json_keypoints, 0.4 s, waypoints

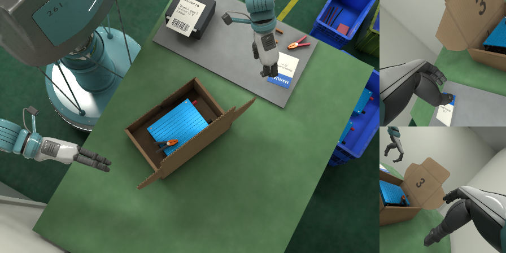R 423 -259 193, 53 22 -82, 75 33 58, 96, tips 15 -12 123, 21 105 124, 4 106 126. L 578 254 140, 0 -1 -100, -91 41 0, 37, tips 15 -21 124, 21 -73 125, 4 -73 126. Base. Camera 729 -216 1408, -14 16 -98, 75 66 0
{"right": {"points": [359.4, -285.9, 291.5, 379.6, -278.0, 160.0, 466.5, -239.9, 226.8], "thumb": [15.4, -12.1, 123.1], "index": [21.2, 105.5, 123.9], "middle": [4.5, 106.4, 125.7]}, "left": {"points": [577.9, 254.3, 259.9, 552.0, 265.2, 139.9, 603.5, 242.0, 139.9], "thumb": [15.2, -21.2, 124.2], "index": [21.4, -72.7, 125.5], "middle": [4.2, -72.6, 125.7]}, "base": [0.0, 0.0, 0.000]}

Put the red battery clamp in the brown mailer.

{"right": {"points": [359.4, -285.9, 290.7, 379.5, -278.0, 159.1, 466.4, -240.0, 225.9], "thumb": [15.5, -12.3, 123.1], "middle": [4.5, 106.6, 125.7]}, "left": {"points": [603.6, 399.7, 248.7, 577.5, 411.0, 128.7, 629.4, 388.6, 128.6], "thumb": [15.3, -21.3, 124.2], "index": [21.3, -72.8, 125.5], "middle": [4.3, -72.6, 125.7]}}
